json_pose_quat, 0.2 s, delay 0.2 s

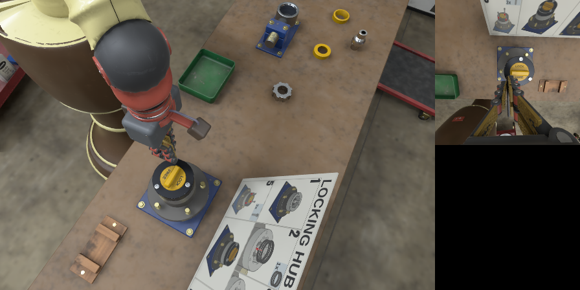R 463 -310 188, 0 -1 -100, -6 -100 1, 4. Camera 629 -487 726, -13 38 -91, 94 35 1
{"arm": {"position": [0.463, -0.310, 0.188], "rotation": [0.005, 1.000, -0.028, -0.001], "gripper": 0.004}}

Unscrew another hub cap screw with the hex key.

{"arm": {"position": [0.463, -0.310, 0.183], "rotation": [0.005, 0.993, -0.122, 0.001], "gripper": 0.000}}
